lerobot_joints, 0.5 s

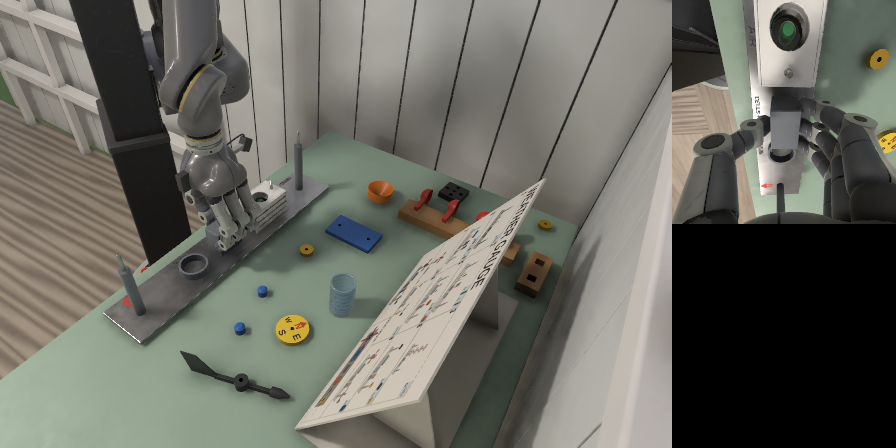R joints 83 23 -19 137 22 23 -69, -7 -370 59, 1 -6 -100, 45 -89 6, 30, tips 0 -27 175, 30 25 178, 0 26 178, -30 26 178. Torso joints 759. Base. Camera -125 -1028 665, 36 64 -68, 89 -45 4
{"j1.pos": 83.4, "j2.pos": 23.4, "j3.pos": -19.3, "j4.pos": 136.8, "j5.pos": 21.5, "j6.pos": 23.0, "j7.pos": -69.5, "grip.pos": 20, "thumb_x.pos": 0.0, "thumb_y.pos": -26.9, "thumb_z.pos": 174.9, "index_x.pos": 30.3, "index_y.pos": 25.4, "index_z.pos": 177.8, "middle_x.pos": 0.0, "middle_y.pos": 26.3, "middle_z.pos": 178.0, "ring_x.pos": -30.3, "ring_y.pos": 26.1, "ring_z.pos": 177.9, "t1.pos": 759.1, "forward.pos": 0.0, "left.pos": 0.0, "turn_left.pos": 0.0}

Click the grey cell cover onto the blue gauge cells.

{"j1.pos": 85.1, "j2.pos": 24.7, "j3.pos": -17.4, "j4.pos": 136.8, "j5.pos": 23.5, "j6.pos": 21.3, "j7.pos": -70.9, "grip.pos": 10, "thumb_x.pos": 0.0, "thumb_y.pos": -2.8, "thumb_z.pos": 165.0, "index_x.pos": 30.3, "index_y.pos": 10.8, "index_z.pos": 173.0, "middle_x.pos": 0.0, "middle_y.pos": 11.4, "middle_z.pos": 173.2, "ring_x.pos": -30.3, "ring_y.pos": 11.4, "ring_z.pos": 173.7, "t1.pos": 758.6, "forward.pos": 0.1, "left.pos": 0.0, "turn_left.pos": 0.0}
